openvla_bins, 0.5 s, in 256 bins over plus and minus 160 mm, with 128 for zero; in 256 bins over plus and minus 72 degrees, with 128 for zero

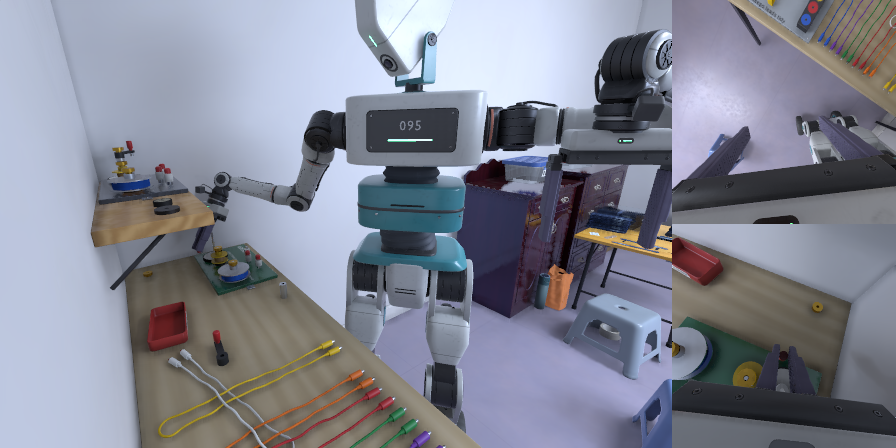R -500 84 1172, -34 93 -12, -75 -19 63, 16. L 417 20 523, 3 95 32, -96 -6 27, 128. Base. Camera 515, -3 -95 -32

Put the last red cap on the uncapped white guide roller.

211 84 141 127 99 119 18 128 128 128 128 128 128 255 128 128 128
